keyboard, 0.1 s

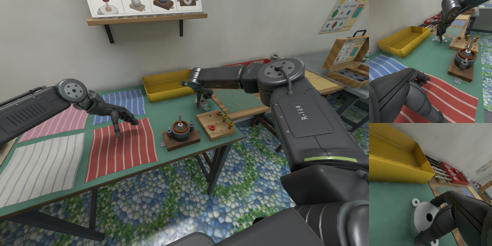R 94 445 606, 0 100 0, 55 0 84, 69, tips 13 -1 106, 20 82 107, 5 79 105, -8 34 52, -17 33 47. L -213 383 354, 39 83 -41, -35 -28 -90, 81, tips 13 10 103, 18 -89 104, 3 -90 105, -11 -90 102, -24 -88 86. Base. Head -20 45. Camera 468, 0 71 71, 100 0 0

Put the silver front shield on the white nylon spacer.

R> x15 ring -1 0 -2 little 0 0 -1
